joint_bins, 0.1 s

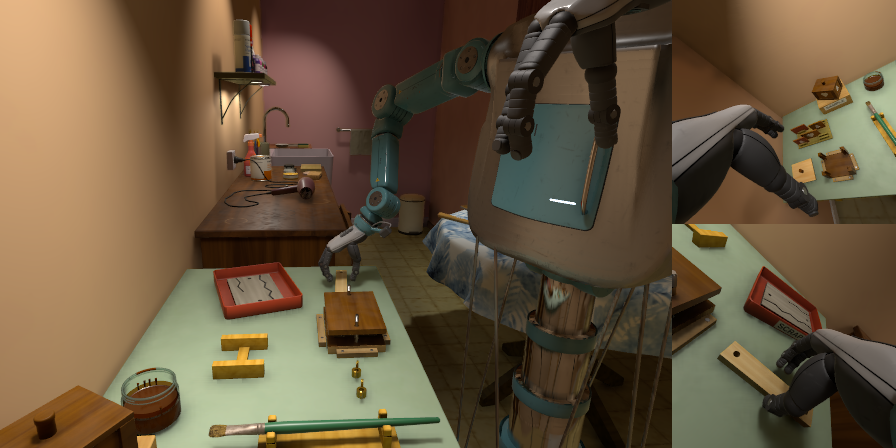R joints 13 78 -79 108 -16 -48 127, 252 -455 833, 0 0 -100, 87 -49 0, 44, tips 15 17 124, 24 76 126, 6 76 125. L joints 68 51 -39 124 60 -106 53, 444 247 1254, 0 0 -100, -100 0 0, 96, tips 15 12 123, 21 -106 124, 4 -106 125. Torso joints 452. Base. Camera 766 469 1279, -46 -85 -28, -88 47 1

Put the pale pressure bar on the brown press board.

127 125 128 124 126 129 129 110 128 128 128 128 127 128 128 127 128 128 128 128 128 128 128 128 255 128 128 128 128 128 128 128 128 128 128 128 128 128
